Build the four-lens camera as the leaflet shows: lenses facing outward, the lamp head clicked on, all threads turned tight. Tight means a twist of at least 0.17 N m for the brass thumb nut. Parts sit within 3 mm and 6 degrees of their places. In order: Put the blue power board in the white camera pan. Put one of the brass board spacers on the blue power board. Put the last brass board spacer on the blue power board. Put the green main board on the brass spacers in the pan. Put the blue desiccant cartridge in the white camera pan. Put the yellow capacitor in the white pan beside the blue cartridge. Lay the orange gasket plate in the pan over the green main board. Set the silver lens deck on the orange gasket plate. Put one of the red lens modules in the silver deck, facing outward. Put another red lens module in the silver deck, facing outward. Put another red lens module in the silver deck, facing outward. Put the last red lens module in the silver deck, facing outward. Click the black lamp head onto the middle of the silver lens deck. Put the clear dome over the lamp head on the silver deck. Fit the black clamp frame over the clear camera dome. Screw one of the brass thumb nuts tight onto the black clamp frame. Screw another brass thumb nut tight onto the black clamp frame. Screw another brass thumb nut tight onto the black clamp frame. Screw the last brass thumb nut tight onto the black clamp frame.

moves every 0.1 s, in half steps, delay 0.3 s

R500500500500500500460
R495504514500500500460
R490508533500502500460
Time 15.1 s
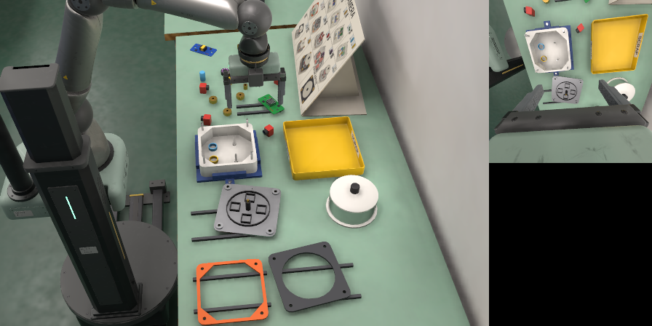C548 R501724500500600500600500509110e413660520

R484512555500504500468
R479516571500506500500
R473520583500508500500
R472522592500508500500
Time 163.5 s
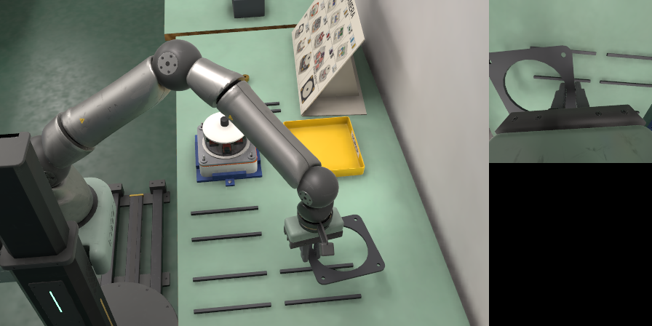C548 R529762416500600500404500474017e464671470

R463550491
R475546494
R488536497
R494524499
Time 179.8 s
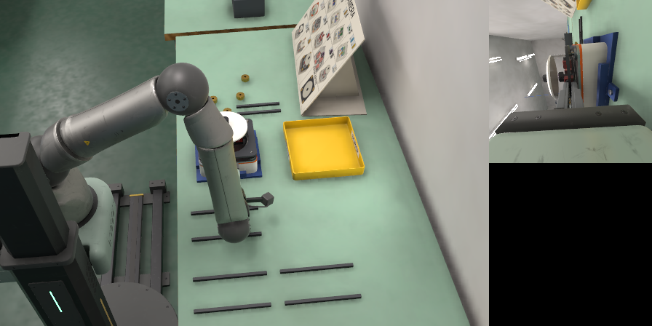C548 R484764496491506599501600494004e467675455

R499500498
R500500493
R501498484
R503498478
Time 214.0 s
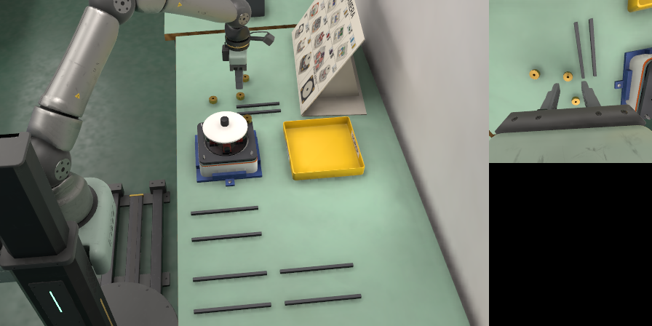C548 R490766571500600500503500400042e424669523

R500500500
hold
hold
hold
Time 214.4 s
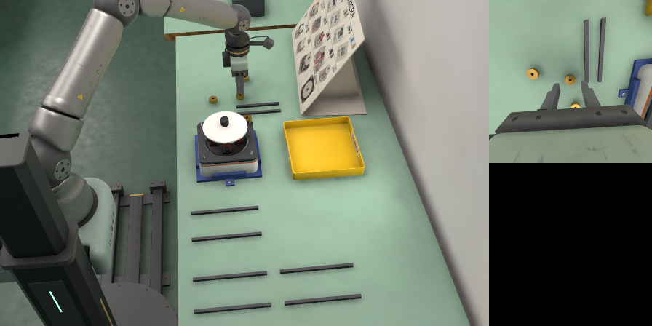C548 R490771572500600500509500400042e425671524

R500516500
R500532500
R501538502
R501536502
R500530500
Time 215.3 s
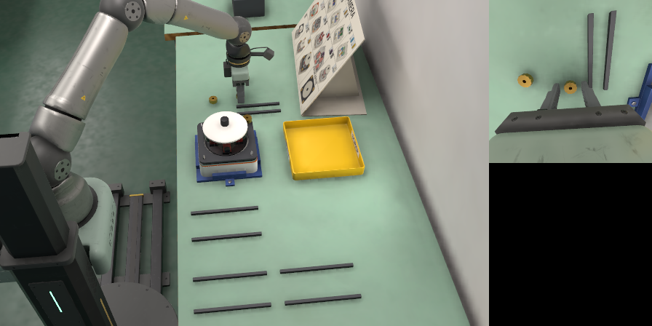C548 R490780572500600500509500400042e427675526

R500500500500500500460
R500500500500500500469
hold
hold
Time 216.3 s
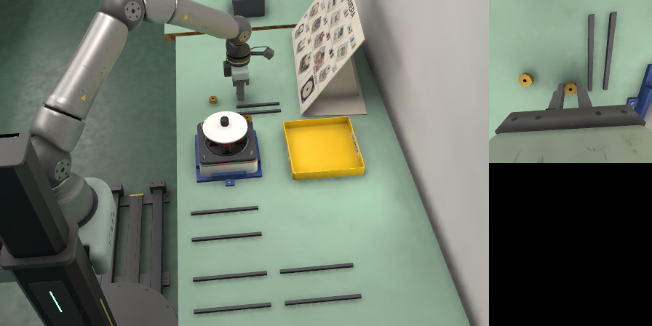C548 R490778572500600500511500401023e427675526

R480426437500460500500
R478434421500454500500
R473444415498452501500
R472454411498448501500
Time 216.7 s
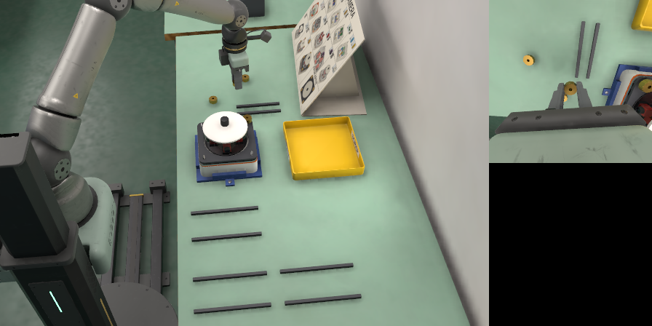C548 R488762564500600500531500405023e423663519

R472460406498446501500
R470466405500446500500
R472470403500444500500
R472474403498446501500
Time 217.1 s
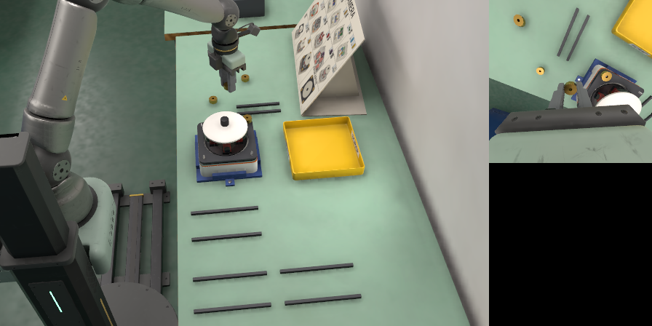C548 R482750545500600500564500423023e418648503

R471476402498448501500
R468482401498450501500
R470490400498452501500
R472504406500458500500
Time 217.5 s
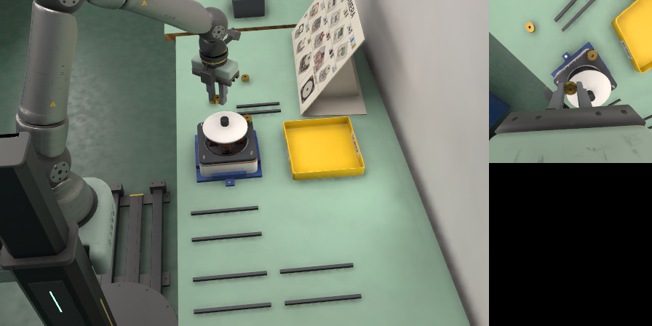C548 R476743523500600501590500456023e411637486

R473518415500464500500
R481538439498472501500
R491550464498482501500
R496548485
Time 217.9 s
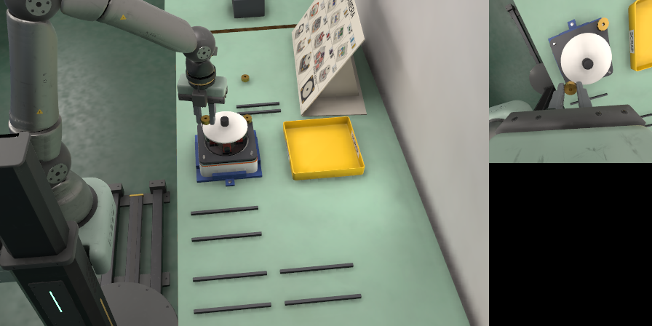C548 R470743502500600501599500489023e404632471

R499534496499498498500
R500518500
hold
R500500500
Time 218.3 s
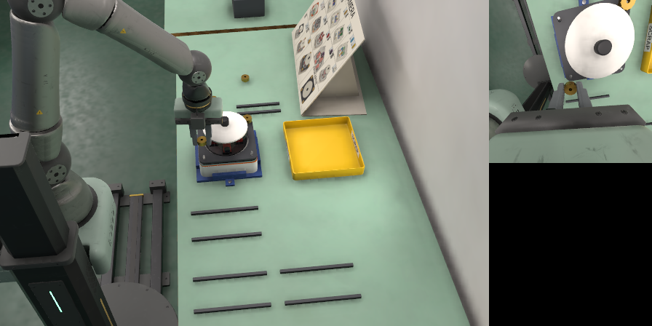C548 R468752495499600500600501500023e406632471

hold
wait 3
R501516502
R500532503
R498536501
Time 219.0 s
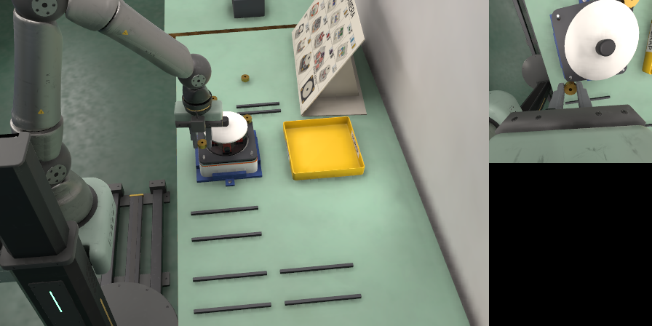C548 R468754495500600500600500500023e407632472

R500528500
R500520500
R500514500
R500512500
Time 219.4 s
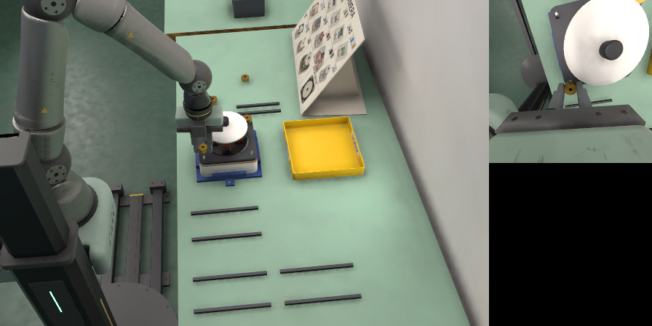C548 R468759495500600499600500500023e410634475

R500512500
R500510500
R500506500
hold
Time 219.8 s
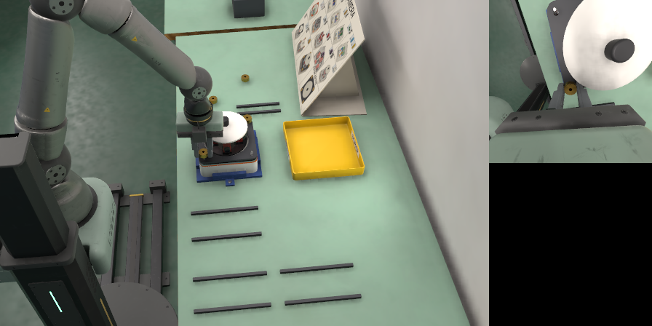C548 R468763495500600500600500500023e413635477

hold
R500504500502546499500
R502504499502594499500
R502504499500610500500
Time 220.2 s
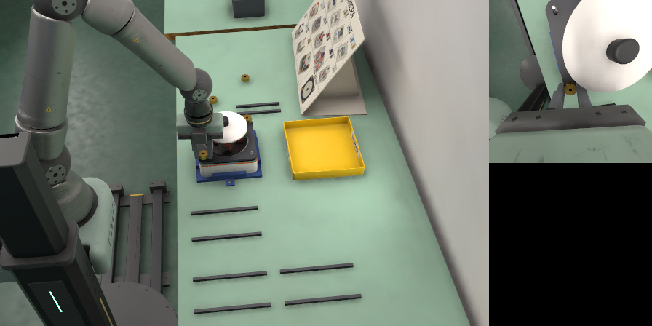C548 R468764495500600500600500500023e414635477

R500504500498612501500
R500504500500614500500
R500504500500614500500
R500504500500612500500
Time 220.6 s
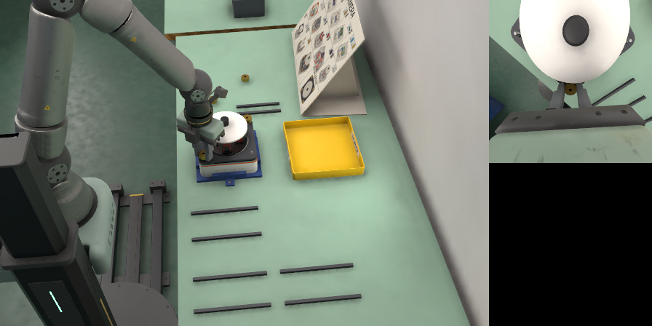C548 R468764495500600500579500439023e412636480

R500504500500612500500
R500504500500612500500
R500504500500612500500
R500504500500614500500
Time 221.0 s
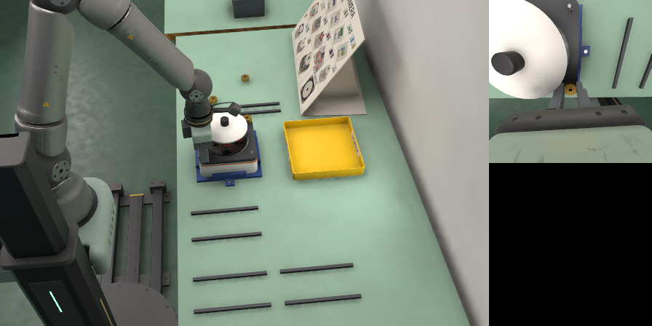C548 R468764495500600500507500400022e410637485

R500504500500614500500e487516545
R500504500500612500500
R501504502500612500500
R501504502500612500500
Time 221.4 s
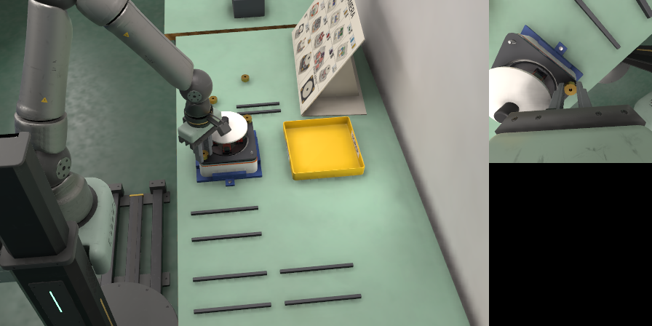C548 R468764495500600500422500437022e407639494

R501504502500612500500
R501502502500614500500
R501502502500606500500
R501502502500566500500
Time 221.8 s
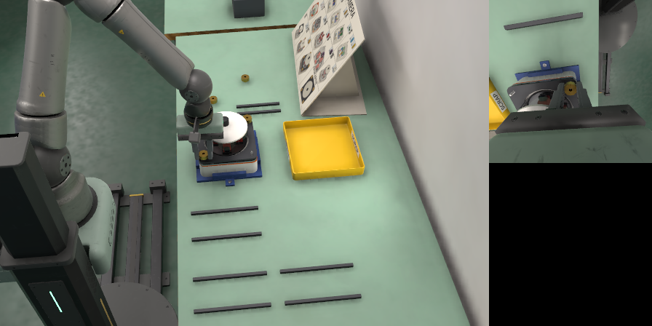C548 R468764495500600500400500506022e404642501

R501502502500524500500
hold
hold
R503502500500500500510
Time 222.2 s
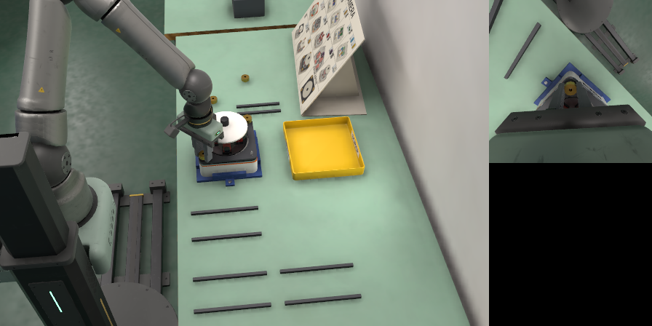C548 R468764495500600500422500562022e401647510

R503502500500500500508
hold
hold
R500498500504492495500
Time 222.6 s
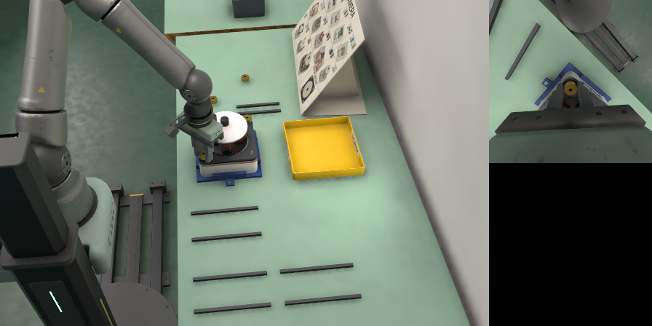C548 R468764495500600500422500563033e401647511

R500496500513476488500
R498494501514446485500
R500496500506414485500
R500498503498394487500
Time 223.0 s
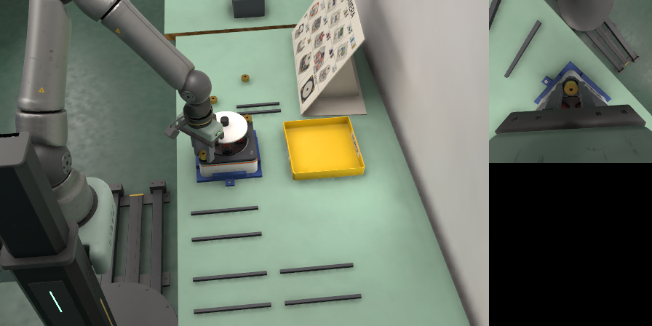C548 R468764495503600503419501559030e401647509

R500500500493388488500
R500500500492386489500
R500500500490386490500
R500500500489388488500
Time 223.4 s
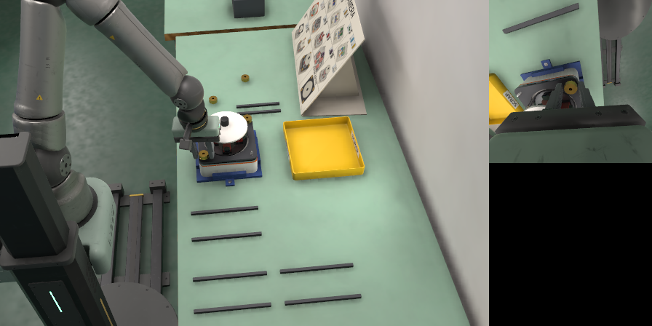C548 R468764495508599510400509495030e403638494

R500500500492388489500
R500500500492388489500
R503500500492388489500
R498500501490386490500
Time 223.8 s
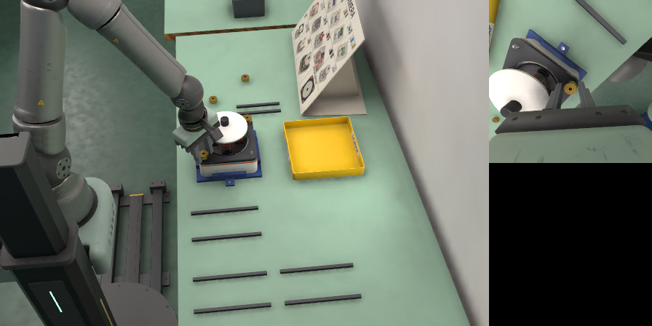C548 R468764495508599510440513421030e406636486

R500500500489386488500
R500500500490388487500
R500500500492388489500
R500500500490386490500
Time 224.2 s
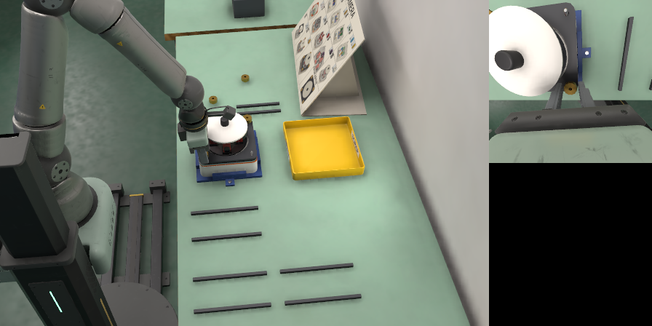C548 R468764495508599510523508403030e408634480

R500500500490386490500
R500500500492388489500
R500500500492388489500
R500500500490386487500
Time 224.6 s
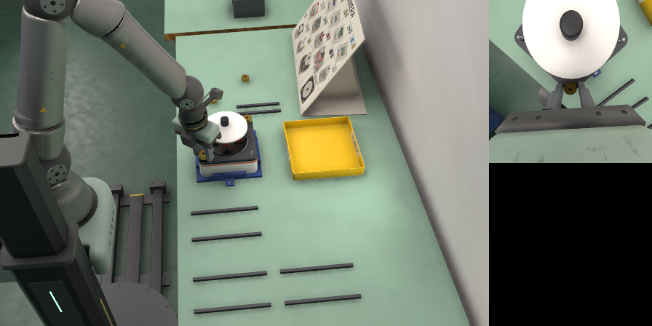C548 R468764495508599510589497454030e410634475

R500500500490386487500
R499500498490388490500
R500500503490388490500
R500500500490388490500
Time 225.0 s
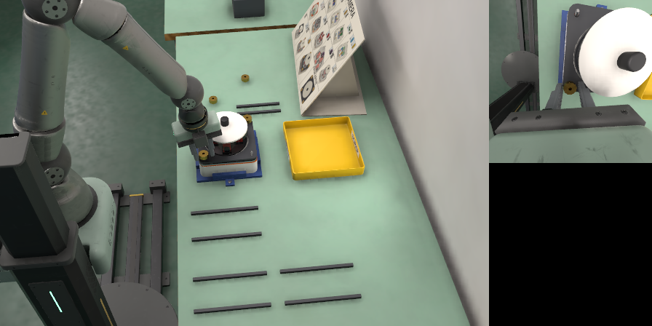C548 R468764495508599510592488538030e412633472

R499500498488386494500
R500502500486404501500
R500506500484438509500
R500504500486470511470
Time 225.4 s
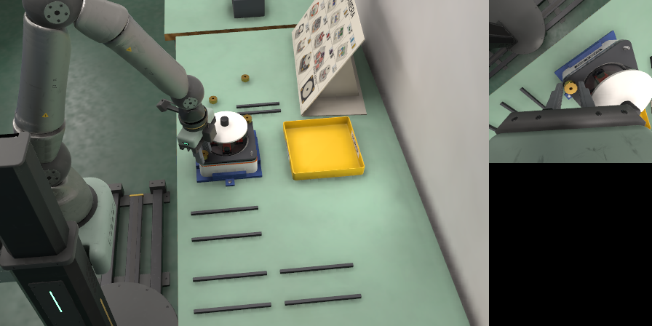C548 R468764495507599509530489595030e413633468

R500502500492490506500
R500500500
hold
R500500500500526500500e493500510
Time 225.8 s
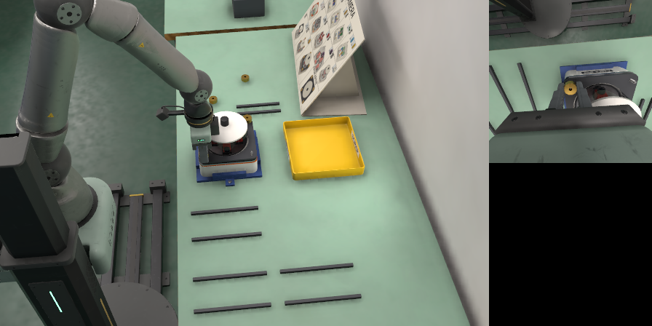C548 R468764495500600500489500599023e417635470

R500500500500570500500
R500500500500600500500
R500500500500610500500
R500500500500612500500
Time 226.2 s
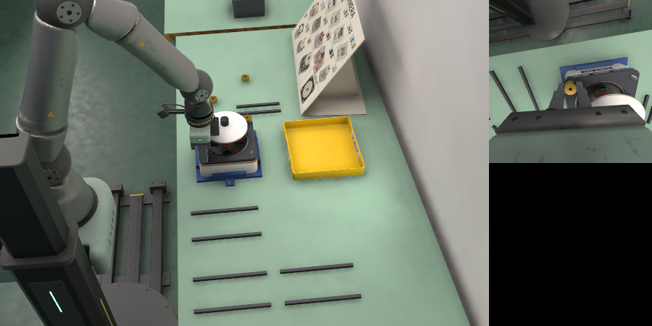C548 R468764495500600500504500600022e417635471

R500500500500610500500
R501500502498610501500
R501500502498612501500
R501500502500612500500
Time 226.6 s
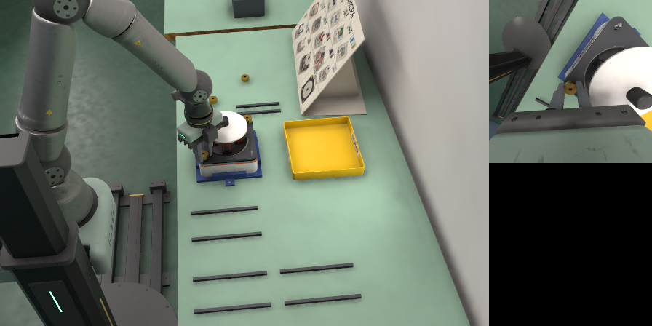C548 R468764495500600501577500564022e415635475

R501500502500610500500
R501500502500610500500
R501500502500610500500
R501500502500610500500
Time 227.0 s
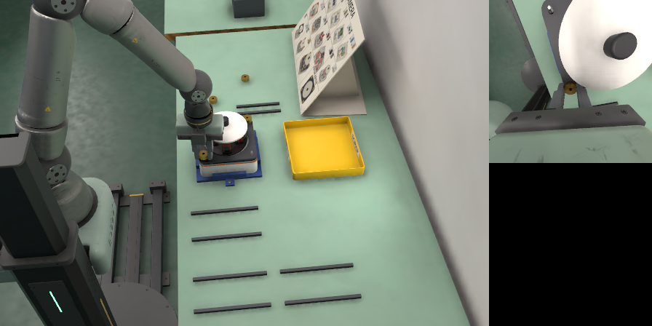C548 R468764495500600500599500485022e413636478

R501500502500610500500
R501500502500612500500
R503500500500612500500
R503500500500610500500
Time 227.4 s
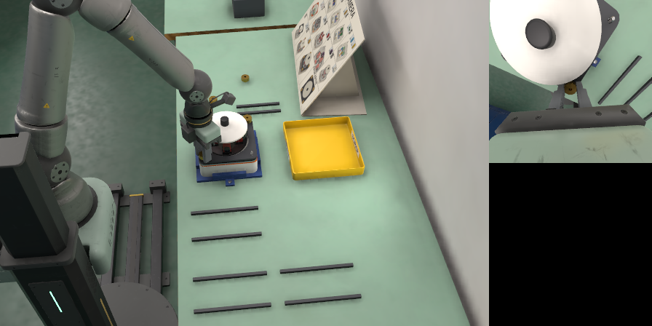C548 R468764495500600500555500416022e411636483

R503500500500610500500e486510538
R501498502500612500500
R502498499500610500500
R502498499500610500500
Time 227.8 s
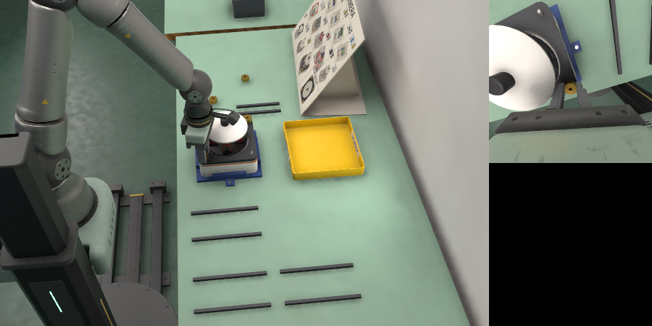C548 R468764495500600500473500404022e409638488

R500498500500612500500
R500498500498610501500
R500498500498610501500
R500498500500610500500
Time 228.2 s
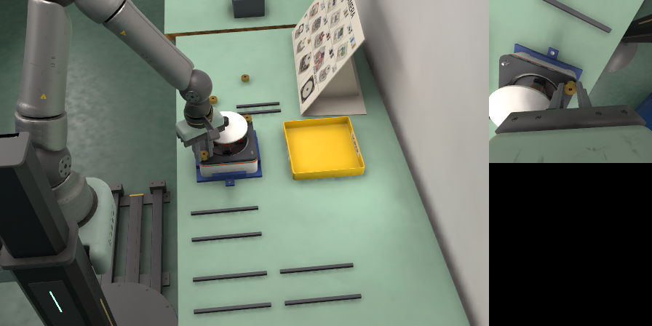C548 R468764495500600500410500456022e405640497

R500498500500610500500
R500498500500586500500
R500498500500540500500e492518526
hold
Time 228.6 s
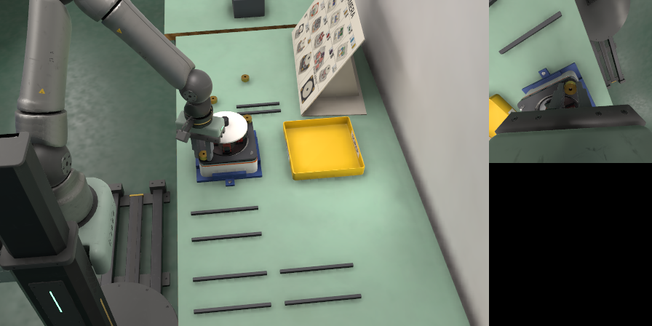C548 R468765495500600500408500538022e401646508

hold
hold
hold
hold
